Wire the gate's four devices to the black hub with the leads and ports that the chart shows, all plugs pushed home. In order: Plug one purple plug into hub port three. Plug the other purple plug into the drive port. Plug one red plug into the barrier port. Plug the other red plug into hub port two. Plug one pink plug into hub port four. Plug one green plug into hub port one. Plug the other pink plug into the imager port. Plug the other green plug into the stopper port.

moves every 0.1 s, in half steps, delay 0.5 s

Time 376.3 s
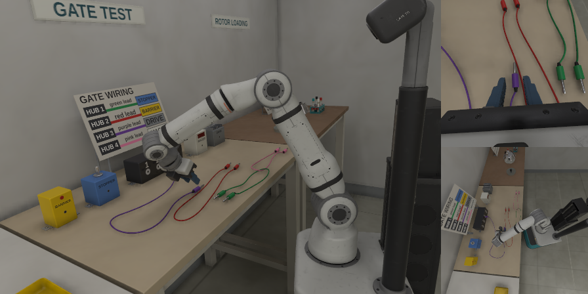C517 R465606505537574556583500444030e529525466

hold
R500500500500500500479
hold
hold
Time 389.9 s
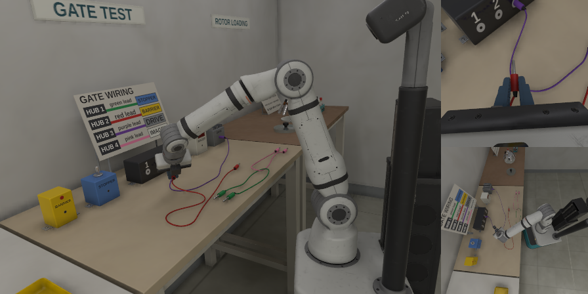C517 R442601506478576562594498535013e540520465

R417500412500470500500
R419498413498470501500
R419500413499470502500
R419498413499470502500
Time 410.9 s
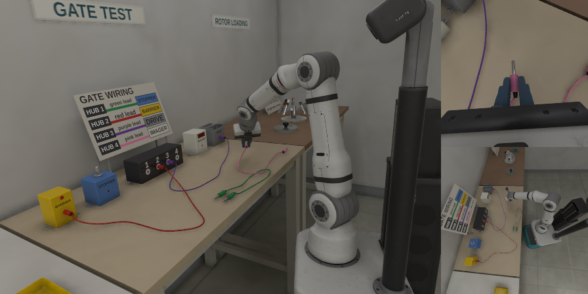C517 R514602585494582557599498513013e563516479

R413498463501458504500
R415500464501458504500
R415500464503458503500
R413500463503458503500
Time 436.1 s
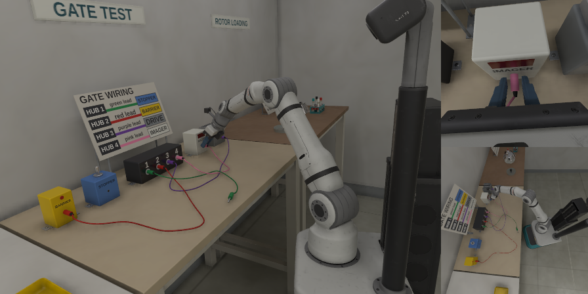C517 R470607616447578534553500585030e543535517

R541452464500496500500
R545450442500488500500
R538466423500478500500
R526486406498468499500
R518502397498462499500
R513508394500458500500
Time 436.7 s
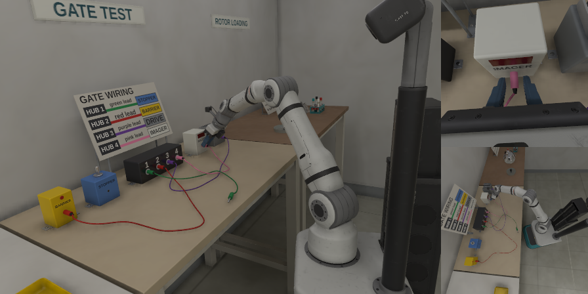C517 R472604614447578534553500585030e545533515

R516508392500458500500
R516508392498458499500
R516508392498458499500
R516508392498458499500
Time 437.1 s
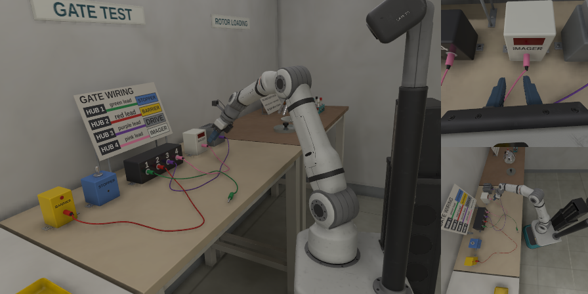C517 R480597597442578524538500592030e554524501

R516508390500458500500
R518508391500458500500
R518508391500458500500
R518508393498458499500
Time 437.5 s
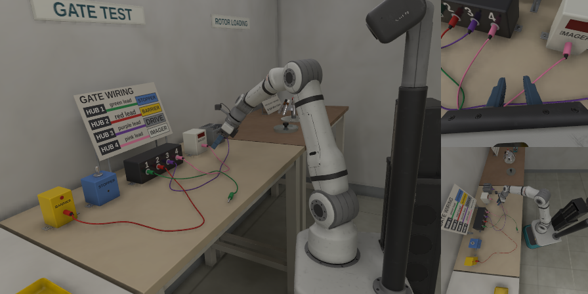C517 R483599578438578509514500599030e557521494

R518508393499458498500
R520508391499458498500
R522506392498458499500
R521506394498458499500
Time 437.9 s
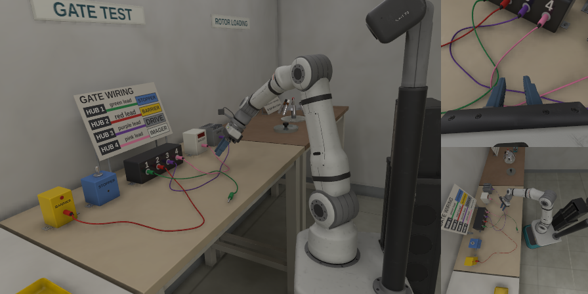C517 R486600556438578491486500599030e562518485

R521508394500458500500
R520508391500458500500
R521506394498458499500
R523506396498458499500
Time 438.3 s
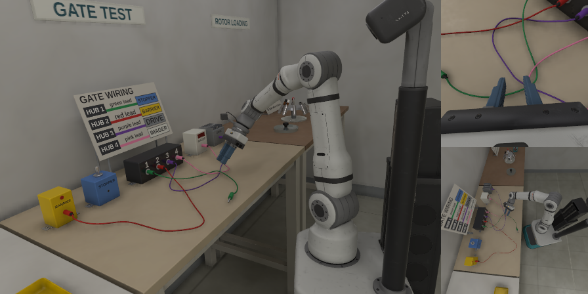C517 R490602532444578471455501589030e566516475

R520506408498464499500
R516504428500472500500
R510504455500482500500
hold
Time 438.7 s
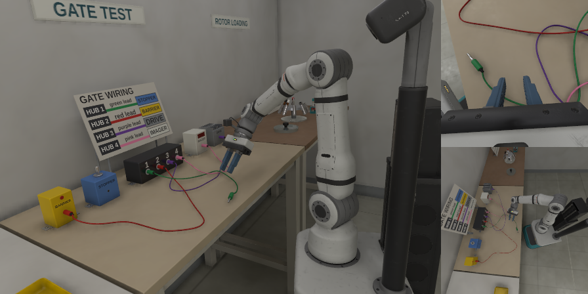C517 R494603513453578458434500575030e569515469

R501500496
hold
hold
R497504497498490499500
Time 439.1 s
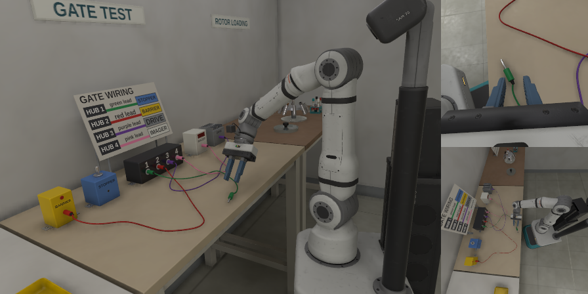C517 R498604494465578448418501557030e573515463

R495508495500482500500
R495512495500476500500
R498510493500476500500
R495512495500474500500
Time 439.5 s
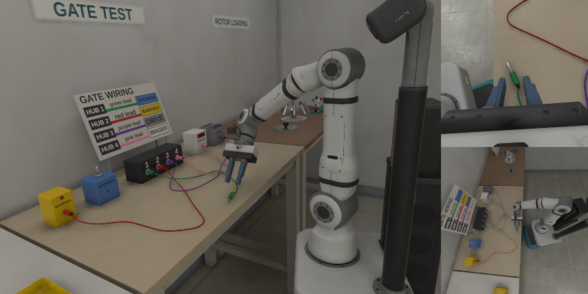C517 R499604492466577446416501554030e574515462

R496512493500474500500
R496514493500476500500
R496518493500480500500
R496526491500488500500
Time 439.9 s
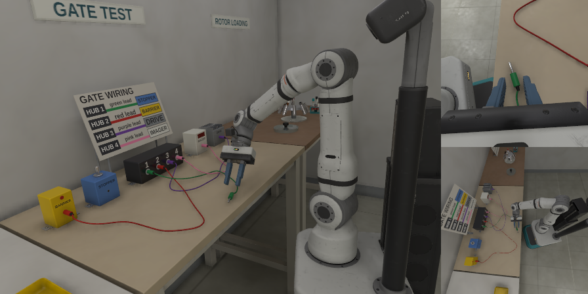C517 R498606491474577442410501543030e571515466

R498532491
R500524494
R499512498
R500504500
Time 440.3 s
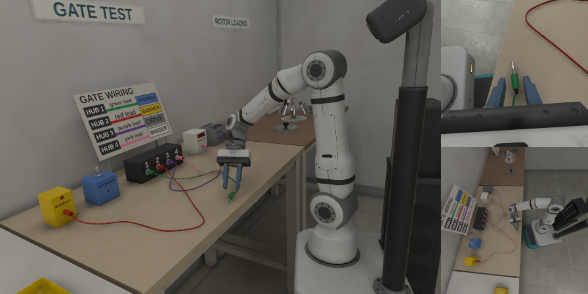C517 R497609489485577438403501525030e564516471

R500502500
hold
R500500500500500500469
hold
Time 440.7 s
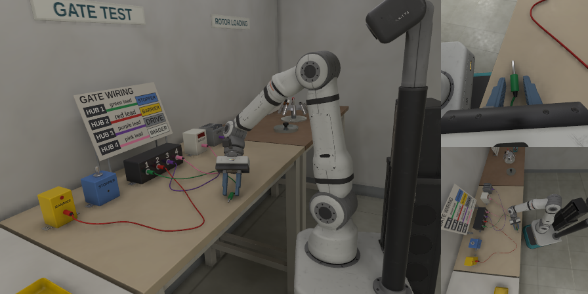C517 R497614488486577438403501523030e562516473

hold
hold
hold
hold
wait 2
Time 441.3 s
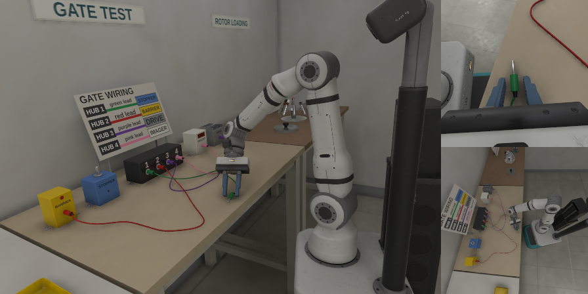C517 R497614488486577438403501523025e562516473

R494470498
R486442498500502500500
R472434496501512498500
R455448496501524498500
R441470496502534499500
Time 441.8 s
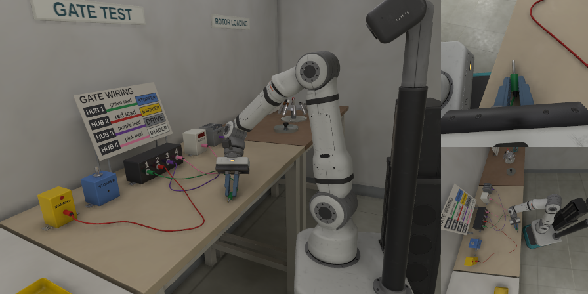C517 R497614488486577438403501523013e562516473

R437486495502538499500
R437498495502540499500
R438500497502540499500
R438500497502540499500
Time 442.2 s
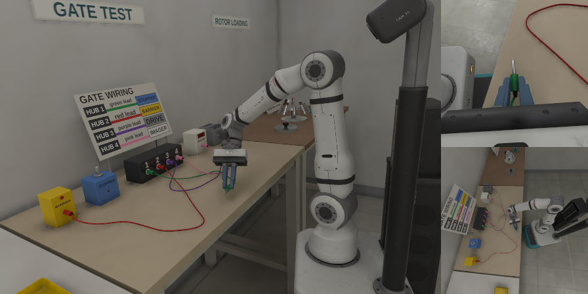C517 R494606488485578439403501526013e565515470

R437500497502540499500
R436500499502540499500
R438500499504542501500
R440500498502542501500
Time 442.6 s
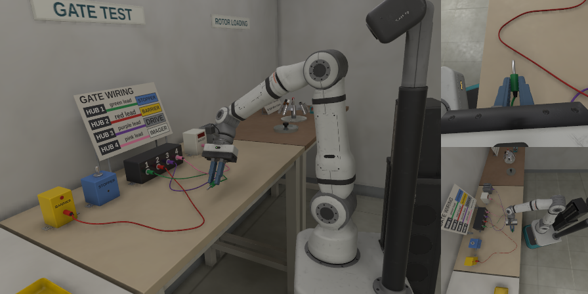C517 R481602487472579446413502549013e566515469

R441500496502540501500
R438500497502540501500
R438500499502540501500
R440498500502540501500
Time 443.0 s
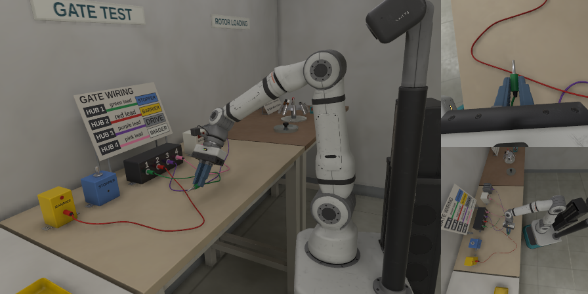C517 R469602486459581457430502571013e565515468

R440498498501540502500
R442498498501540502500
R442498498501540502500
R442500500499540502500
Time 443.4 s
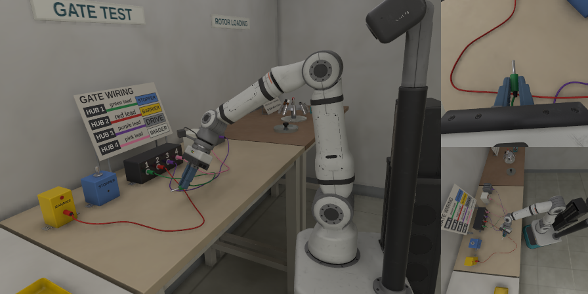C517 R454602486448582474457501590013e563515468

R440500498499540502500
R442500498499540502500
R442498498501540504500
R442498498501542504500
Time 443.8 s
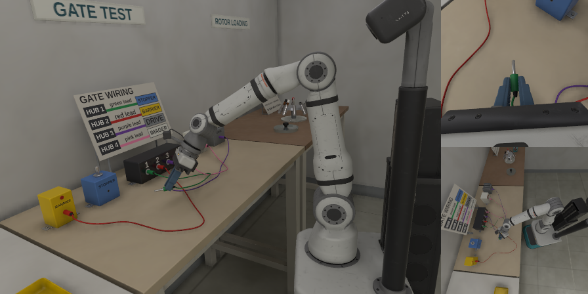C517 R442602486442581491483499599013e557516468

R444498499501542504500
R444500499501540504500
R444500501500540506500
R440508508501534504500
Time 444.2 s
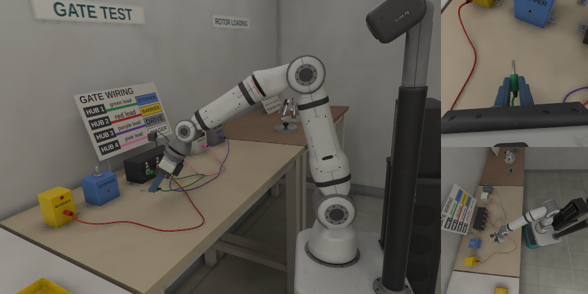C517 R432602486441581506508499600013e550517468

R436518515501528504500
R444524522499516502500
R457522521
R477512516
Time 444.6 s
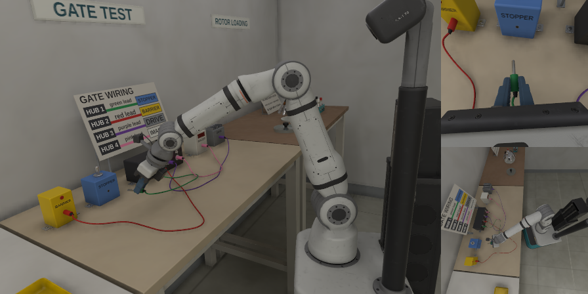C517 R420602486443579523535498594013e540520466

hold
hold
hold
hold
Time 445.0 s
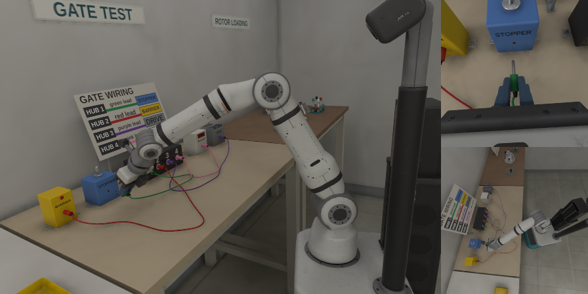C517 R407606489447578534553499585013e524527465

hold
hold
R489500511499502502500
R479498521
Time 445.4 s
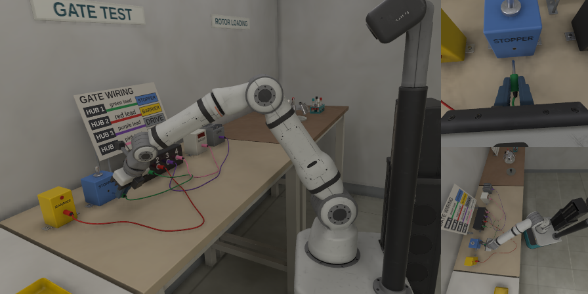C517 R405607490447578534553499585013e523528466

R473500523
R474498520502500501500
R475498516
R477500516
R475500516
R475500516
